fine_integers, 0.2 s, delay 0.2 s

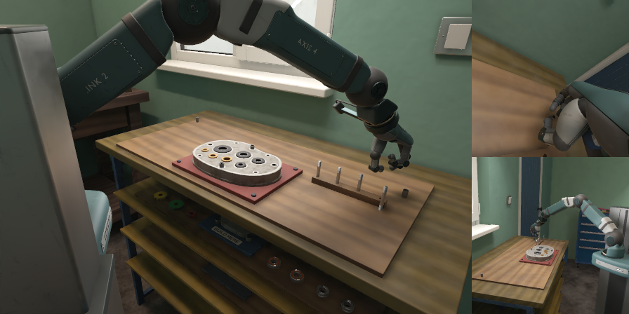R 107 -715 63, 0 1 -100, 5 -100 -1, 9, tips 17 30 106, 18 64 108, 6 44 74. Base. Camera -421 -224 385, 88 -22 -41, -24 -97 1
10701,-71548,6335,-31333,-710,9,883,1730,3013,10640,1779,6417,10793,632,4375,7390,0,0,0

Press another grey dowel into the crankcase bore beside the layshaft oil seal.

7156,-75225,4348,-31390,33,-78,905,1720,3040,10649,1778,6344,10774,630,4384,7410,-1,0,-3
